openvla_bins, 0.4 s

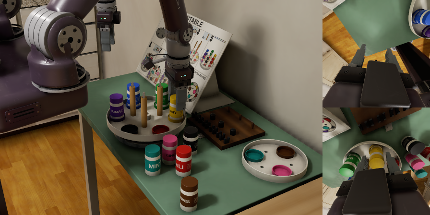R 48 -18 1271, -1 87 48, 33 46 -82, 55. L -184 -221 1441, 0 87 49, -8 48 -87, 60. Base. Camera 704, 0 -88 -48

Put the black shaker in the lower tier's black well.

128 110 118 128 128 128 149 128 128 128 128 128 128 162 128 128 128
